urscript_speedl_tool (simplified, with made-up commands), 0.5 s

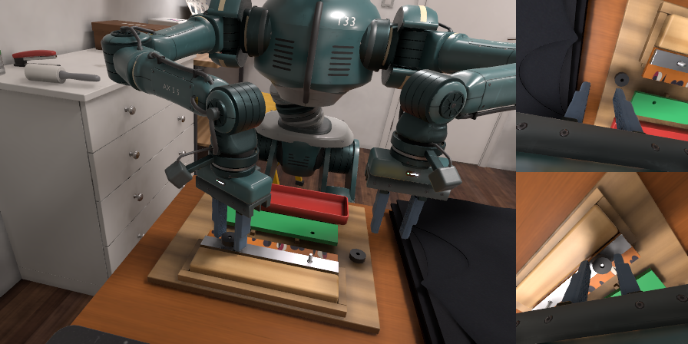R -16 343 433, 1 100 1, -75 0 66, 35. L 236 310 439, 0 100 0, -98 0 20, 35. Base. Camera 400, 4 46 89, 100 -8 0

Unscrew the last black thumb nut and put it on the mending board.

right: speedl(in_tool([0.000, 0.000, 0.000, 0.01, 0.00, 1.43]), a=5)
right: rq_move(175)
left: speedl(in_tool([0.000, 0.000, 0.000, 0.00, 0.00, 0.00]), a=5)
left: rq_move(175)
set_base([0.000, 0.000, 0.000])
